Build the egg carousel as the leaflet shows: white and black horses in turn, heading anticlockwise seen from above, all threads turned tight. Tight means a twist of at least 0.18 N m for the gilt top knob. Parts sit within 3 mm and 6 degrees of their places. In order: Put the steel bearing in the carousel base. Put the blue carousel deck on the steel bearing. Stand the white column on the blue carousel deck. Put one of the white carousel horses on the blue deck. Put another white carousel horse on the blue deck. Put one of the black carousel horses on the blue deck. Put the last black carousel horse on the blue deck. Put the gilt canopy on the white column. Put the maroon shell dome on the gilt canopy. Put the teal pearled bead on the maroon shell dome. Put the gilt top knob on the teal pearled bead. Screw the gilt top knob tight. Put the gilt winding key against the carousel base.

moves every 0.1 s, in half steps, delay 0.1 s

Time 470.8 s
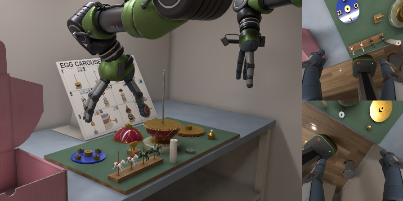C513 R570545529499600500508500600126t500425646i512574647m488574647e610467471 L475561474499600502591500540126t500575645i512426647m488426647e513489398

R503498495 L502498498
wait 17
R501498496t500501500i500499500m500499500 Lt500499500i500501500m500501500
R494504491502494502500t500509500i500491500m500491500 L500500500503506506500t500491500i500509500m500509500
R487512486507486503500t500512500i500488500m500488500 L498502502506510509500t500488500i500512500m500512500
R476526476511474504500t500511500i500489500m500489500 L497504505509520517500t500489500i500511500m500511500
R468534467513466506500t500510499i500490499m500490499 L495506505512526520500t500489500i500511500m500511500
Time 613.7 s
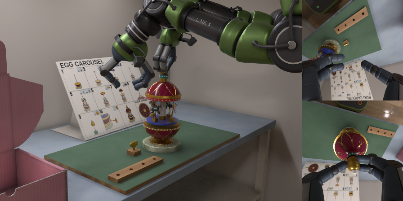C513 R506543534484599498462492408019t500482629i512517630m488518630e593504515 L480547490491594533404500473035t500527629i512474631m488475630e567511422

Rt500505498i500496499m500496499
R502498500500492500500t500502499i500499499m500499499
R502498500500456500500t500499500i500501500m500501500
R502498500500416500500t500498500i500502500m500502500
R502498500500386500500t500497500i500504500m500503500
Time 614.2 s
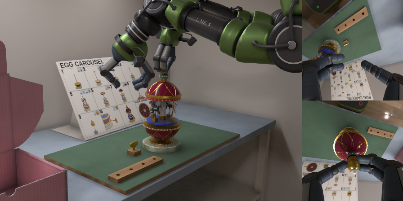C513 R506543534485599495475492403021t500480629i512518630m488518630e595505515 L480547490491594533404500473035t500527629i512474631m488475630e567511422

R502498500500376502500i500503500m500503500
R502498500500372502500t500498500
R502500502500372502500
R500498500500372502500
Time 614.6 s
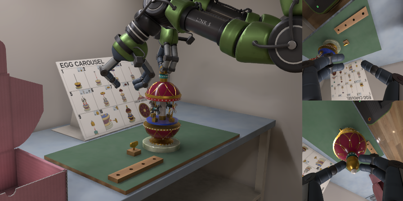C513 R506543534492599486546491412027t500478629i512521630m488521630e602507517 L480547490491594533404500473035t500527629i512474631m488475630e567511422

R500498502500380502500
R500496502501414504500
R500498502501454504500
hold
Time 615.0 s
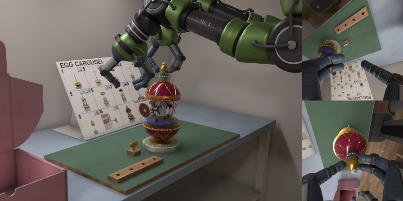C513 R506543534501599484589491456027t500477629i512521630m488522631e603508519 L480547490491594533404500473035t500527629i512474631m488475630e567511422

hold
hold
hold
R504498499500502500500t500505500i500495500m500495500
hold
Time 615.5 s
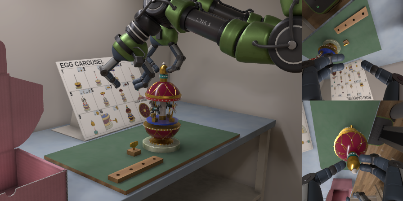C513 R506543534501599484591492459027t500477629i512521630m488522631e603508519 L480547490491594533404500473035t500527629i512474631m488475630e567511422

R504498499500504500500t500505500i500495500m500495500
R502500500500510500500t500499500i500495500m500500499
R504500499500544500500t500502499i500499499m500499499
R504500499500584498500t500505497i500497498m500496498
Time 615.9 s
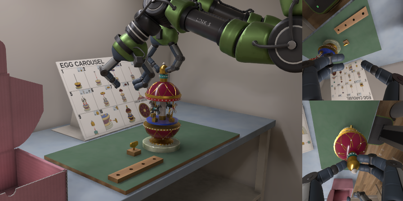C513 R506543534501599484590492457021t500480630i512517631m488519631e603508519 L480547490491594533404500473035t500527629i512474631m488475630e567511422

R502500500500612500500t500508496i500496498m500494498
R502498500502624500500t500508496
R502498500502628500500
R502498500502628500500i500496498
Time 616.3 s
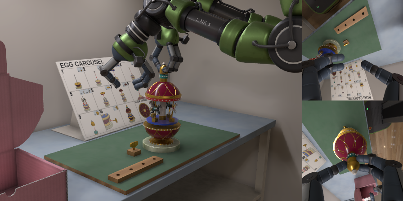C513 R506543534492599486545491411018t500481629i512517630m488517630e601507516 L480547490491594533404500473035t500527629i512474631m488475630e567511422

R502498500502628500500
R502498500502622500500
R502498500502586500500
R502498502502546500500
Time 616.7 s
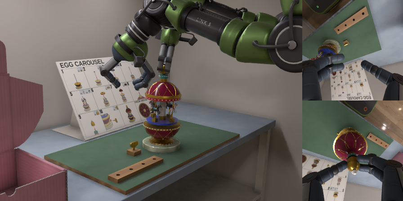C513 R506543534485599494482491402018t500482629i512517630m488517630e596505515 L480547490491594533404500473035t500527629i512474631m488475630e567511422

hold
hold
hold
hold
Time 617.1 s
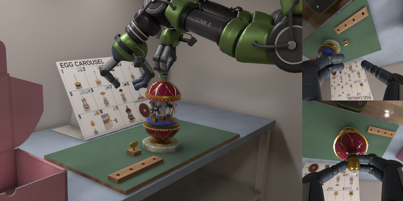C513 R506543534484599498462492408018t500482629i512517630m488518630e593504515 L480547490491594533404500473035t500527629i512474631m488475630e567511422

Rt500503499i500497499m500497499
R502498500500490500500t500499500i500499500m500499500
R500498500500456500500t500498500i500501500m500501500
R500498500500416500500t500497500i500503500m500503500
R500500500498386500500i500504500m500504500
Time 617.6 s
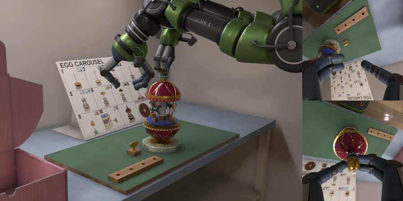C513 R506543534485599495483492402022t500479629i512519630m488519631e595505515 L480547490491594533404500474035t500527629i512474631m488475630e567511422

R502498500500374500500
R502498500500372502500t500499500
R502498502500372502500t500499500
R502498500500372502500
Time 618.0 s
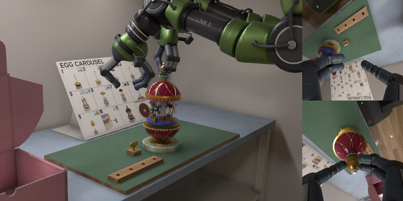C513 R506543534494599485554491416027t500478629i512521630m488522631e602507517 L480547490491594533404500474035t500527629i512474631m488475630e567511422

R500498500500378502500
R500498502501414504500
hold
R502498500500484502500
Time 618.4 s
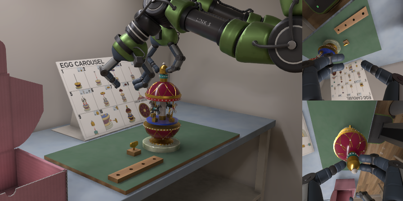C513 R506543534501599484589492456027t500477629i512521630m488522631e603508518 L480547490491594533404500473035t500527629i512474631m488475630e567511422

hold
hold
hold
R504498499500502500500t500505500i500495500m500495500
hold
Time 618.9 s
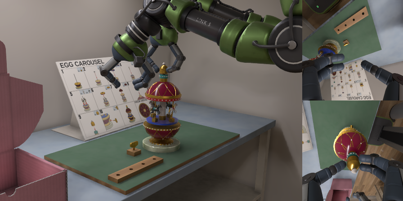C513 R506543534502599484591492459027t500478629i512521630m488522631e603508519 L480547490491594533404500473035t500527629i512474631m488475630e567511422

R504500499500504500500t500505500i500495500m500495500
R502500500500510500500t500499500i500498500m500495500
R504500499500544500500t500502499m500499499
R504500501500584500500t500505497i500497498m500498498
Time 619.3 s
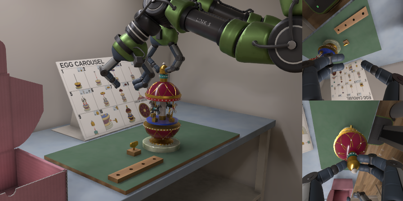C513 R506543534501599484589492455020t500480630i512518631m488517631e603508518 L480547490491594533404500473035t500527629i512474631m488475630e567511422

R504500501500612500500t500507496i500496498m500496497
R502498502500624500500t500506497i500497499m500497499
R504498499502628500500t500506497m500496498
R504498499502628500500t500507497i500496498
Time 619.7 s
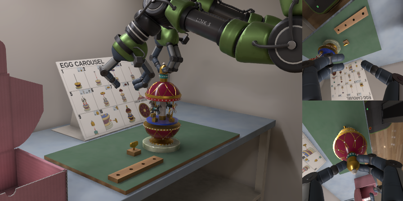C513 R506543534492599486545491411019t500481629i512517630m488517630e601507516 L480547490491594533404500473035t500527629i512474631m488475630e567511422

R504498499502628500500
R504496499502622500500
R504496499502586500500
R504496501502546500500i500495498
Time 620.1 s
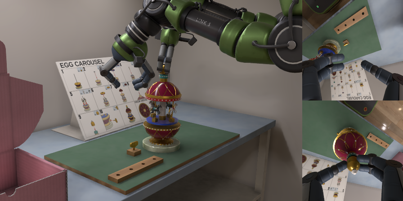C513 R506543534485599495474491404018t500482629i512517630m488517630e594504515 L480547490491594533404500473035t500527629i512474631m488475630e567511422

hold
hold
hold
hold
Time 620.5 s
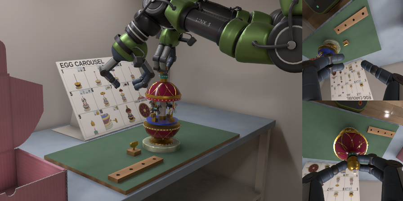C513 R506543534485599498462492408018t500482629i512518631m488517630e593504515 L480547490491594533404500473035t500527629i512474631m488475630e568511422

R502498500t500503499i500497499m500497499
R502498500500490502500t500499500i500499500m500499500
R502498500500456502500t500498500i500502500m500501500
R502498500500416500500t500497500i500503500m500503500
R502498500500388500500i500504500m500504500
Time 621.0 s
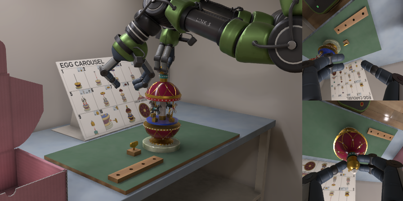C513 R506543534485599494483492402022t500479629i512519631m488519631e595505515 L480547490491594533404500474035t500527629i512474631m488475630e567511422

R502498500500376500500
R502498500500372502500
R502498502500372502500t500499500
R500498500500372502500
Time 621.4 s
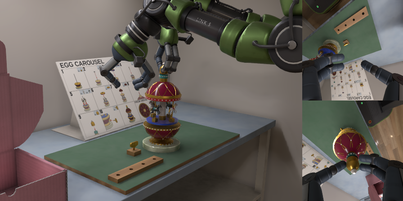C513 R506543534494599485554491416027t500478629i512522631m488522631e602507517 L480547490491594533404500474035t500527629i512474631m488475630e567511422

R500498500500378502500
R500498502501414504500
R500498502501454504500
hold
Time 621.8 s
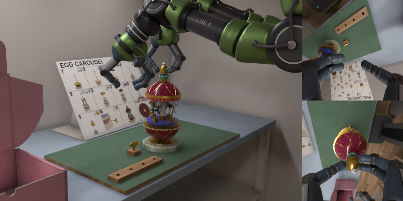C513 R506543534502599484590492457027t500477629i512522631m488522631e603508519 L480547490491594533404500473035t500527629i512474631m488475630e567511422

hold
hold
hold
Rt500505500i500495500m500495500
R504500499500502500500
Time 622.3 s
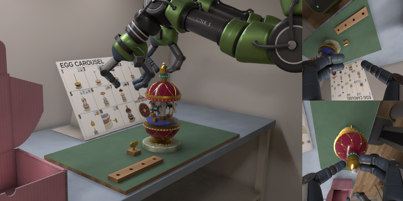C513 R506543534501599484591492459026t500478629i512521631m488521631e603508519 L480547490491594533404500473035t500527629i512474631m488475630e567511422

R504498499500504500500t500505500i500495500m500495500
R504498499500510500500t500500499i500495500m500499500
R504500499500544500500t500502499i500499499m500499499
R504500499500584500500t500505497i500497498m500497498
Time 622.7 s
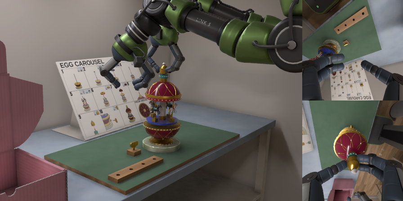C513 R506543534501599484589492455020t500480630i512517631m488518631e603508519 L480547490491594533404500473035t500527629i512474631m488475630e567511422

R504500499500612500500t500506497m500496498
R502498500500624500500t500506497
R502498500502628500500t500507497i500497498m500496498
R504498499502628500500i500496498m500495498
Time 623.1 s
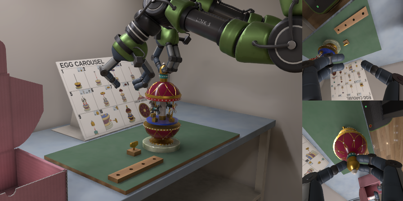C513 R506543534490599487536491407019t500481629i512517631m488518630e601507516 L480547490491594533404500473035t500527629i512474631m488475630e567511422

R504498499502628500500t500507497
R504498499502622500500i500495498
R504496499502586500500
R502496500502546500500
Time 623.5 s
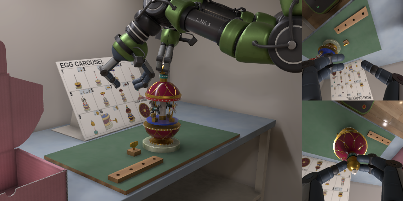C513 R506543534484599497469492405019t500482629i512517631m488518630e594504515 L480547490491594533404500473035t500527629i512474631m488475630e567511422

hold
hold
hold
hold
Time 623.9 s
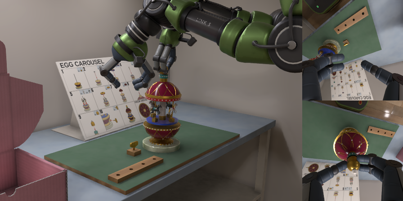C513 R506543534484599498462492408019t500482629i512517631m488518630e593504515 L480547490491594533404500473035t500527629i512474631m488475630e567511422

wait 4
Rt500503499i500497499m500497499
R502496500500492500500t500499500i500499500m500499500
R500496500500456500500t500498500i500502500m500501500
R500498500500416500500t500497500i500503500m500503500
R502500500500386500500i500504500m500504500
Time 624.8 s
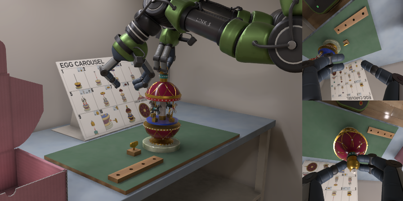C513 R506543534485599496475492403022t500480629i512518631m488518631e595505515 L480547490491594533404500473035t500527629i512474631m488475630e567511422

R502498500500376500500t500498500
R502498500500372502500
R502498502500372502500
R502498502500372502500
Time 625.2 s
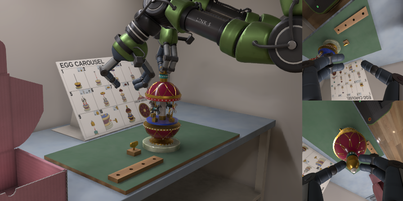C513 R506543534492599486546491412027t500477629i512522631m488522631e602507517 L480547490491594533404500473035t500527629i512474631m488475630e567511422

R500498502500380502500
R500498502501414504500
hold
R502498500500484502500
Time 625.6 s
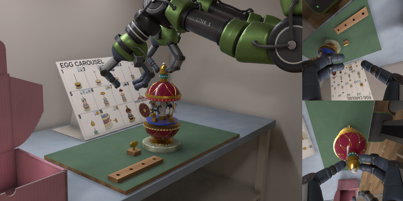C513 R506543534501599484588491453027t500477629i512522631m488522631e603507518 L480547490491594533404500473035t500527629i512474631m488475630e567511422

hold
hold
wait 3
R504500499
hold
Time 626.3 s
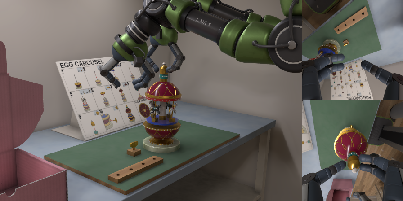C513 R506543534501599484591492459027t500477629i512522631m488522631e603508519 L480547490491594533404500473035t500527629i512474631m488475630e567511422

hold
R504500499t500505500i500494499m500495499
R504500499500502500500
Rt500505500m500495500
R502500500500510500500t500499500i500498500m500500501
R502500500500544500500t500503498i500498499m500499499
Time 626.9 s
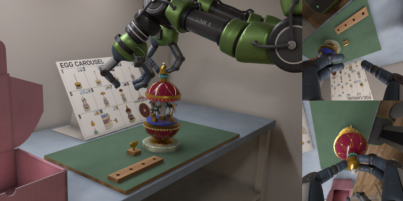C513 R506543534501599484590492458020t500481630i512518631m488518631e603508519 L480547490491594533404500473035t500527629i512474631m488475630e567511422

R504500499500584500500t500506497i500496498m500496498
R504498499500612500500t500506497
R502498500500624500500t500506497m500496498
R502498500502628500500t500506497i500496498m500496498
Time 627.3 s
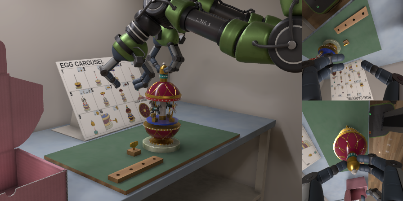C513 R506543534496599484568491427020t500481629i512517630m488518631e603508517 L480547490491594533404500473035t500527629i512474631m488475630e567511422

R502498500502630500500t500507497m500495498
R502498500502630500500
R502498500502622500500i500495498
R502496500502586500500
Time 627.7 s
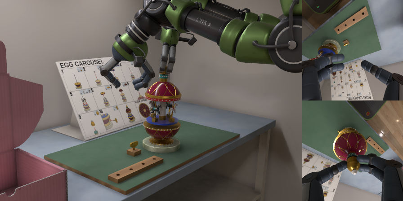C513 R506543534485599492490491401019t500482629i512517630m488518631e596505515 L480547490491594533404500473035t500527629i512474631m488475630e567511422

hold
R502498500502516498500
hold
hold
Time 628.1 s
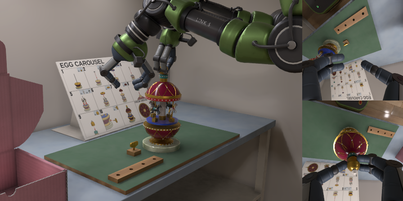C513 R506543534484599498462492408019t500481629i512517631m488518631e593504515 L480547490491594533404500473035t500527629i512474631m488475630e567511422

R502498502500500500500t500504498i500496498m500497498
Rt500502499i500498499m500498499
R502498500500498500500t500501500i500499500m500499500
R500498500500474500500t500499500i500501500m500501500
R500498500498434500500t500497500i500503500m500503500
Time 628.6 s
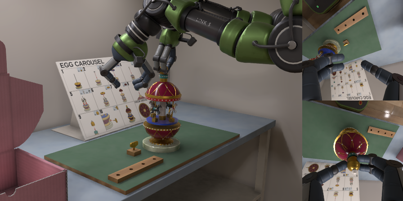C513 R506543534485599498466492406021t500480630i512518631m488519631e593504515 L480547490491594533404500473035t500527629i512474631m488475630e567511422

R502498500498400500500i500504500
R502498500500380502500t500498500
R502500500500374502500
R502498500500372502500t500499500m500501500
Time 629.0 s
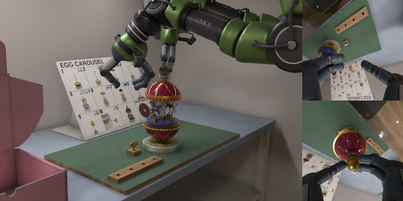C513 R506543534490599488529491405026t500478630i512521631m488521631e600507516 L480547490491594533404500474035t500527629i512474631m488475630e567511422

R502498500500372502500
R502498502500372502500
R500498502501394504500
R500498502501436504500
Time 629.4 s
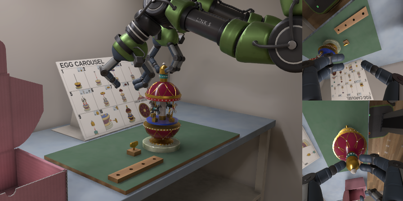C513 R506543534501599484585491448028t500477630i512522631m488522631e603508518 L480547490491594533404500473035t500527629i512474631m488475630e567511422

hold
hold
R502498500500498500500
R502498500
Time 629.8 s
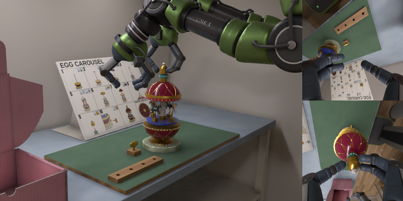C513 R506543534501599484591492459028t500477630i512522631m488522631e603508519 L480547490491594533404500473035t500527629i512474631m488475630e567511422

hold
Rt500504500i500496500m500495500
Rt500505500i500495500
R504498499500502500500t500505500i500495500m500495500
R504498499500504500500i500495500m500499500
